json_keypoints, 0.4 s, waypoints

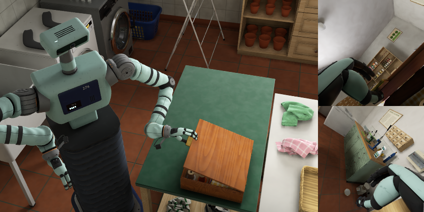R 410 -207 355, 21 1 -98, 98 0 21, 36, tips 13 15 105, 18 64 105, 3 63 105. L 381 407 196, 56 61 -57, -39 -42 -82, 36, tips 13 -15 104, 18 -64 106, 4 -64 105. Base. Camera 1334 -252 1550, -64 33 -69, 50 86 -5
{"right": {"points": [385.5, -208.0, 472.2, 382.8, -206.9, 349.0, 437.6, -207.1, 360.5], "thumb": [12.5, 14.9, 104.7], "index": [17.6, 63.5, 105.5], "middle": [3.1, 63.4, 105.3]}, "left": {"points": [314.7, 334.4, 264.8, 370.5, 395.2, 173.2, 392.2, 418.9, 219.4], "thumb": [12.6, -14.9, 103.9], "index": [18.0, -63.9, 105.5], "middle": [3.8, -63.6, 105.4]}, "base": [0.0, 0.0, 0.000]}

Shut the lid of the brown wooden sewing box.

{"right": {"points": [385.7, -208.0, 472.1, 382.9, -206.8, 348.9, 437.8, -207.0, 360.4], "thumb": [12.7, 14.9, 104.7], "index": [17.6, 63.6, 105.5], "middle": [3.2, 63.3, 105.3]}, "left": {"points": [308.2, 329.1, 240.5, 364.0, 389.9, 149.1, 385.4, 413.2, 194.5], "thumb": [12.6, -15.9, 103.7], "index": [18.0, -63.7, 105.5], "middle": [3.8, -63.8, 105.5]}, "base": [0.0, -0.1, 0.000]}
